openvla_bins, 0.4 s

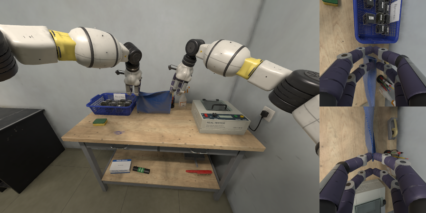R 123 -121 856, -24 65 72, 8 -73 68, 0, tips 30 -11 235, 29 13 236, -29 9 234, -29 -9 235. L -208 -121 869, -16 51 84, 6 -85 52, 0, tips 30 10 235, 29 -9 236, -29 -4 233, -29 23 233. Camera 558, 0 -88 -47

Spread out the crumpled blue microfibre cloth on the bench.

124 199 99 141 129 125 0 128 128 128 128 128 128 128 128 128 128 128 128 124 197 98 145 128 126 1 128 128 128 128 128 128 128 128 128 128 128 128
